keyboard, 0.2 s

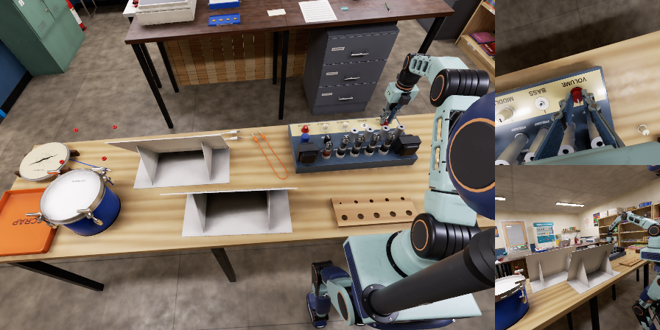R 570 858 823, 1 100 1, 100 -1 5, 21. Base. Camera 945, -5 82 57, 100 6 0

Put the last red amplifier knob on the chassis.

> f5 x10
